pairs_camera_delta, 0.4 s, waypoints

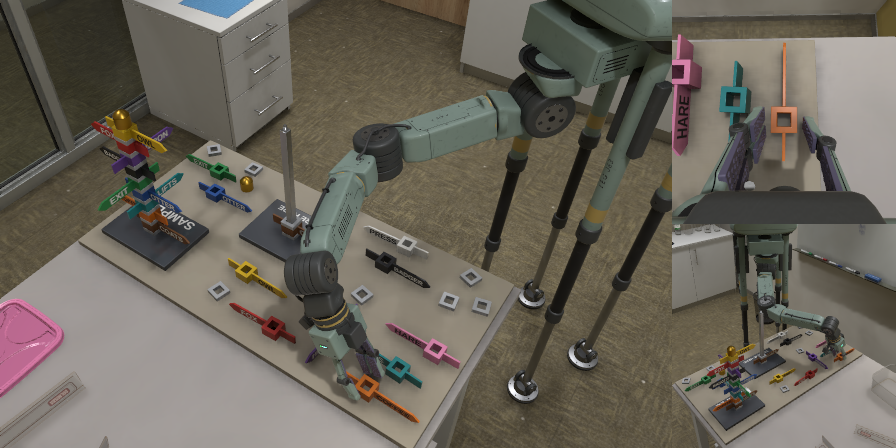R 47 279 1128, 35 81 47, -59 58 -57, 48. Base. Camera 1802, 0 -70 -72

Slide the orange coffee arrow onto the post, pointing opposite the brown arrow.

position x=+0 y=+4 z=+4 rotation rx=+0.0 ry=+0.0 rz=+0.1 grip=-24 | base forward=+0 left=+0 turn_left=+0.0
